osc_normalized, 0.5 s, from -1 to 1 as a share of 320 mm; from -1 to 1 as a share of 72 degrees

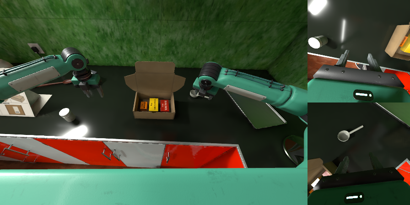R 565 -281 163, 28 -27 -92, -59 -80 5, 65. L 546 308 189, 0 0 -100, 0 -100 0, 60. Base. Head 0 52. Camera 130 -1 652, 61 0 -79, -1 -100 0

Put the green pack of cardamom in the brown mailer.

[0.261, -0.381, -0.010, -0.048, -0.062, -0.240, -0.23, 0.001, -0.001, 0.000, 0.000, 0.000, 0.000, -0.09, 0.000, 0.000, 0.000, 0.000, 0.000]
